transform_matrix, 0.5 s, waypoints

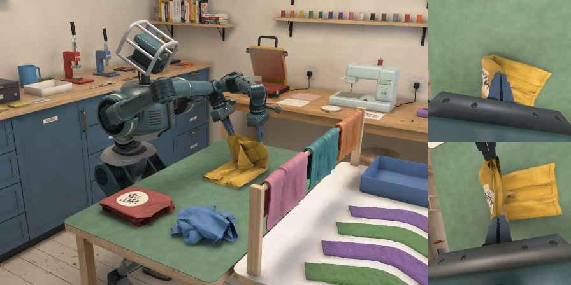R 427 88 943, 38 14 -92, 3 -99 -13, 3. L 569 85 940, 4 14 -99, 2 -99 -13, 2. Base. Camera 1351 -1480 1534, -51 79 -33, 84 54 0
right matrix: 0.925 0.034 0.378 0.427 -0.018 -0.991 0.135 0.088 0.379 -0.132 -0.916 0.943; gripper: 0.003
left matrix: 0.999 0.015 0.041 0.569 0.009 -0.991 0.135 0.085 0.043 -0.135 -0.990 0.940; gripper: 0.002
base: 0.000 0.000 0.000

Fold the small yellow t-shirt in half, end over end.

right matrix: 0.925 0.035 0.378 0.427 -0.018 -0.990 0.136 0.089 0.379 -0.133 -0.916 0.943; gripper: 0.000
left matrix: 0.999 0.015 0.042 0.569 0.009 -0.991 0.136 0.085 0.044 -0.135 -0.990 0.940; gripper: 0.000
base: 0.001 -0.073 0.001
